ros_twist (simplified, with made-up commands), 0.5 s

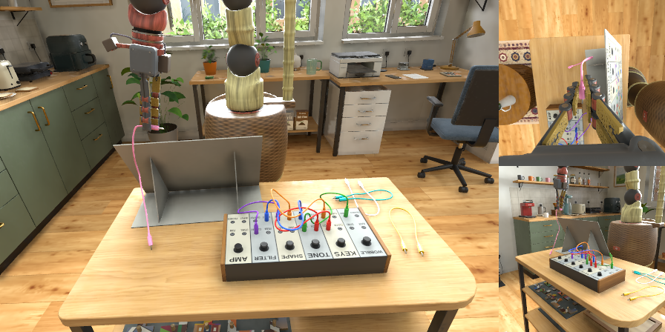R 540 -243 350, -1 -20 -98, -100 1 1, 10. Base. Camera 1210 -8 576, -88 1 -48, 3 100 -4

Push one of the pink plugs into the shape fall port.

twist: {linear: {x: -0.002, y: 0.003, z: 0.001}, angular: {x: 0.00, y: 0.00, z: 0.00}}
gripper: {position: 0.007}
cmd_vel: {linear: {x: 0.000, y: 0.000}, angular: {z: 0.000}}
